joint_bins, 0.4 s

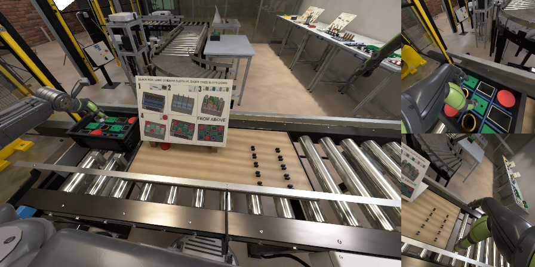R joints 139 64 -92 107 -82 97 -136, 404 -301 434, 0 1 -100, 100 0 0, 96, tips 15 -12 123, 24 105 124, 6 106 125, -10 40 67, -21 38 61. L joints 62 82 -64 83 66 -49 70, 530 568 146, 33 -26 -91, -60 -80 1, 35, tips 15 -12 124, 15 -82 126, 7 -43 74, -10 -40 66, -22 -39 60. Torso joints 462. Base. Head 10 47. Camera 101 3 557, 67 12 -73, 17 -98 -1

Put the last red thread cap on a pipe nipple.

128 136 128 128 128 128 121 255 128 128 128 128 128 128 128 128 128 128 128 128 128 129 128 130 129 129 137 121 122 137 93 128 128 128 128 128 128 128 128 128 128 128 128 128 128 128 128 123 185 160 128 128
